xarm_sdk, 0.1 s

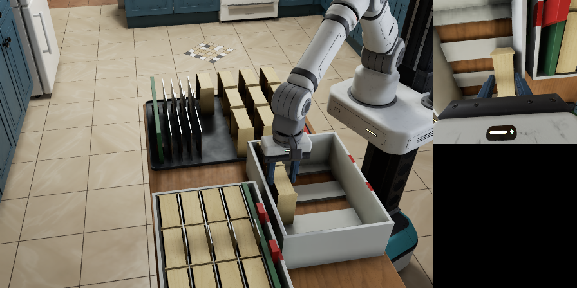R 642 229 124, 1 0 -100, 93 -38 1, 45. Base. Camera 1212 848 876, -41 -67 -62, -85 53 0
arm.set_servo_cartesian([641.8, 228.8, 123.9, 179.5, -0.1, 67.9])
arm.set_gripper_position(349)
base.move(0.0, 0.0, 0.0)

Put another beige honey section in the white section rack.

arm.set_servo_cartesian([638.3, 211.0, 144.1, 179.4, -0.2, 67.9])
arm.set_gripper_position(425)
